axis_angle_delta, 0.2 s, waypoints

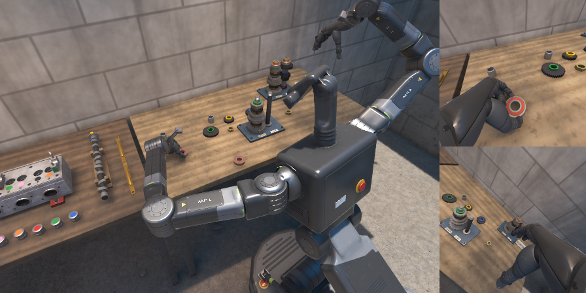R 369 -343 381, 0 0 -100, 100 0 0, 96, tips 15 -12 123, 21 106 124, 4 106 125, -13 107 122, -28 104 102. L 584 275 24, -9 -49 -87, -98 18 1, 29, tips 15 -16 124, 16 -76 125, 6 -44 68, -10 -40 61, -21 -40 55. Base. Camera -253 606 842, 62 -40 -67, -58 -81 -5

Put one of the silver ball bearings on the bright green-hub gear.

right position: 0.0 0.0 0.0; thumb: 0.0 0.0 0.0
left position: -0.4 -2.3 4.0; rotation: 0.06 -0.21 -0.98 2.0; gripper: 1.4; thumb: 0.2 -2.2 -0.5; index: 0.2 2.2 -0.5; middle: 0.0 0.0 -0.2; ring: 0.0 0.0 -0.2; little: 0.0 0.0 -0.2
base: 0.0 0.0 0.0
